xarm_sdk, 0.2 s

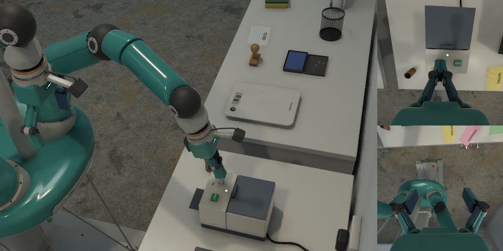R 386 -207 441, 0 0 -100, 0 -100 0, 96. L 659 1 144, 31 0 -95, 0 -100 0, 0. Camera 911 -759 1094, -28 66 -70, 95 32 -8
right.set_servo_cartesian([386.5, -206.6, 440.6, 180.0, 0.0, 0.1])
right.set_gripper_position(850)
left.set_servo_cartesian([658.7, 0.5, 143.6, 179.9, -18.1, -0.1])
left.set_gripper_position(0)

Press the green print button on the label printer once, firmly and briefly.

right.set_servo_cartesian([387.0, -206.9, 440.3, 180.0, 0.0, 0.1])
left.set_servo_cartesian([657.7, -37.6, 141.2, 180.0, -18.1, -0.1])
